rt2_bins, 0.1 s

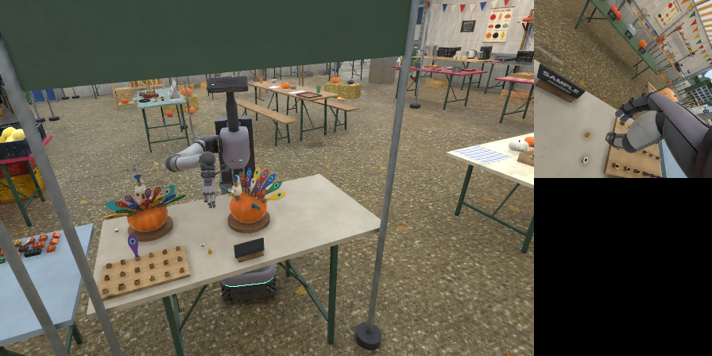R 600 -114 243, -1 1 -100, 100 -8 -1, 28, tips 13 19 104, 20 59 105, 5 59 105, -9 34 55. Base. Camera 1827 35 936, -90 7 -43, 10 99 -5

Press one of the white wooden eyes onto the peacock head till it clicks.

0 128 128 128 128 128 128 167 128 128 128 128 128 128 128 128 128 128 128 128 128 128 128
